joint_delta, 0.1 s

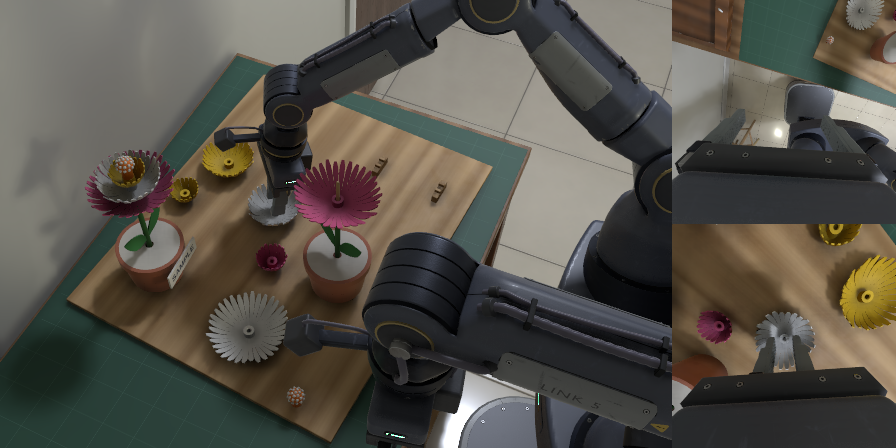R joints 2 55 5 71 -26 50 -14, 616 -182 44, 12 7 -99, 49 -87 0, 24. L joints 0 -4 8 93 -19 94 7, 346 280 365, 0 0 -100, 0 -100 0, 110. Torso joints 503. Base. Camera 333 591 1087, 14 -58 -80, -97 -23 0

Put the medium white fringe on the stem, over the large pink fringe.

R503516497496497486500500 B500500500
